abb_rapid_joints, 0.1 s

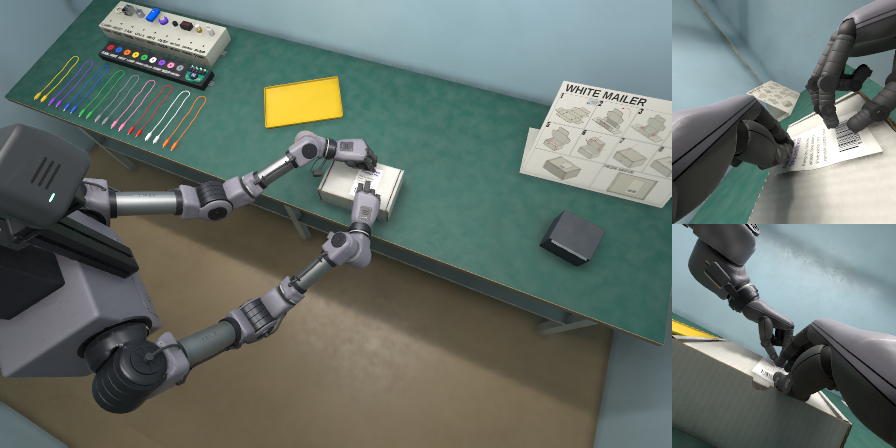R joints 28 -6 78 63 -46 -55, 691 -33 98, 48 59 -65, 56 36 75, 9, tips 17 39 122, 22 63 125, 5 63 125, -11 40 66, -27 37 60. L joints 46 -12 55 34 -46 -46, 763 21 97, 40 -32 -86, -67 54 -51, 0, tips 16 -47 122, 21 -55 127, 5 -49 124, -11 -41 63, -27 -38 56. Torso joints 469. Base. Camera 410 -473 1109, 14 37 -92, 82 -57 -10
T_ROB_R: MoveAbsJ [27.7,-6.4,78.0,62.7,-46.4,-54.9], vmax, fine, tool0;
T_ROB_R: g_MoveTo 9.1;
T_ROB_R: Set_thumb [17.3,39.0,121.6];
T_ROB_R: Set_index [21.9,62.9,124.8];
T_ROB_R: Set_middle [5.0,63.4,125.0];
T_ROB_R: Set_ring [-11.3,39.9,66.0];
T_ROB_R: Set_little [-27.0,37.5,59.5];
T_ROB_L: MoveAbsJ [46.1,-12.3,54.6,33.9,-45.5,-45.8], vmax, fine, tool0;
T_ROB_L: g_MoveTo 0.0;
T_ROB_L: Set_thumb [15.9,-47.5,121.6];
T_ROB_L: Set_index [21.0,-54.6,126.8];
T_ROB_L: Set_middle [5.0,-49.3,123.8];
T_ROB_L: Set_ring [-11.4,-40.8,62.6];
T_ROB_L: Set_little [-27.2,-38.3,56.1];
Set_torso [469.5];
Set_base [0.0,0.0,0.0];

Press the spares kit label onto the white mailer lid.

T_ROB_R: MoveAbsJ [29.0,-6.7,74.9,65.0,-45.1,-57.7], vmax, fine, tool0;
T_ROB_R: g_MoveTo 24.8;
T_ROB_R: Set_thumb [13.3,22.5,125.7];
T_ROB_R: Set_index [22.3,63.4,125.1];
T_ROB_R: Set_middle [5.0,63.9,124.3];
T_ROB_R: Set_ring [-11.4,40.0,65.9];
T_ROB_R: Set_little [-27.0,37.4,59.6];
T_ROB_L: MoveAbsJ [47.5,-11.2,51.2,36.0,-45.0,-48.0], vmax, fine, tool0;
T_ROB_L: Set_thumb [15.3,-47.4,122.0];
T_ROB_L: Set_index [20.0,-44.6,123.8];
T_ROB_L: Set_middle [5.0,-47.3,123.7];
T_ROB_L: Set_ring [-11.5,-40.7,62.3];
T_ROB_L: Set_little [-27.5,-38.2,56.2];
Set_torso [468.5];
